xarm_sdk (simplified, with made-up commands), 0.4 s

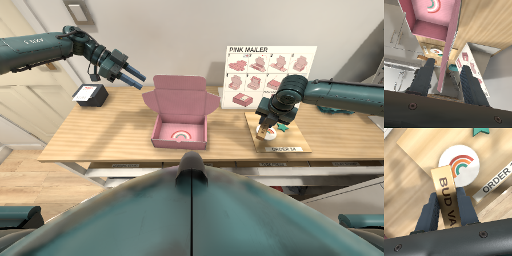R 459 -299 936, 24 -16 -96, -52 -85 1, 27. L 559 193 1059, -5 -76 -65, 100 -7 0, 40. Base. Head 0 53. Camera 103 0 1371, 61 0 -80, 0 -100 0
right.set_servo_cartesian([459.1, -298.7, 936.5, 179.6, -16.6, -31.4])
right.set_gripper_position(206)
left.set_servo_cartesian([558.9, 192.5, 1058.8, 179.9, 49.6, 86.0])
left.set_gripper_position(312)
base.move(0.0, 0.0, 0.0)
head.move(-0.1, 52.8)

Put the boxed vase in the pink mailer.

right.set_servo_cartesian([470.7, -181.7, 935.8, 179.6, -16.5, -19.7])
right.set_gripper_position(145)
left.set_servo_cartesian([559.0, 192.7, 1058.7, 179.9, 49.6, 86.0])
base.move(-0.1, 0.0, 0.0)
head.move(-0.2, 52.7)
